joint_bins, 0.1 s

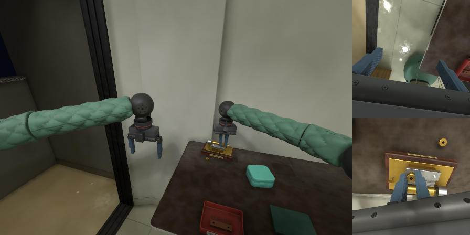R joints 87 17 -88 67 87 -89 -143, 958 -10 838, 0 0 -100, -23 97 0, 17. L joints 89 63 -81 122 93 -97 59, 644 302 934, 0 0 -100, 0 -100 0, 110. Torso joints 535. Camera 153 29 1330, 88 26 -40, 28 -96 0

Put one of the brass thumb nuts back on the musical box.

128 128 128 128 128 128 128 21 128 128 128 128 128 128 128 255 128
